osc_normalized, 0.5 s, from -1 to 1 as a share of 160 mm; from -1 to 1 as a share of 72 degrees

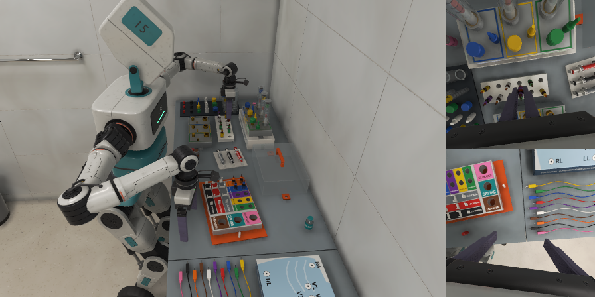R 340 -379 168, 0 0 -100, 0 -100 0, 128. L 373 452 106, 1 0 -100, 23 -97 0, 15. Base. Camera 534 -1110 994, -10 81 -58, 99 13 2

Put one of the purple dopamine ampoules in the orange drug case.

[0.000, 0.000, 0.000, 0.000, 0.000, 0.000, -1.00, 0.123, -0.632, 0.106, -0.005, 0.004, 0.018, 0.81, 0.000, 0.000, 0.000]
